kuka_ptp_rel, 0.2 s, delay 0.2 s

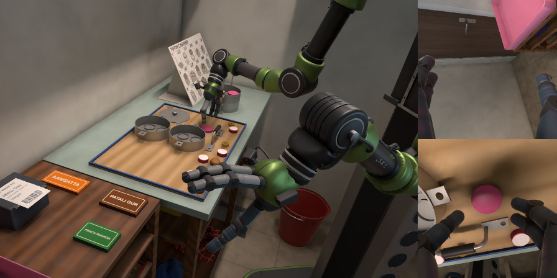R joints 57 8 83 39 -102 77, 365 -532 70, 0 0 -100, -64 -77 0, 60, tips 0 -39 145, 12 38 147, -12 38 147. L joints 11 -6 129 0 -92 0, 565 317 324, 92 19 -34, -33 -6 -94, 126, tips 0 75 145, 12 -74 147, -12 -74 147. Torso joints 749. Base. Camera 672 670 663, -22 -84 -49, -97 19 12

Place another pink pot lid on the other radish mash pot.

R: PTP_REL {A1 -0.07, A2 0.26, A3 -1.67, A4 -0.17, A5 1.14, A6 -0.84}
R: GRIP(60.6)
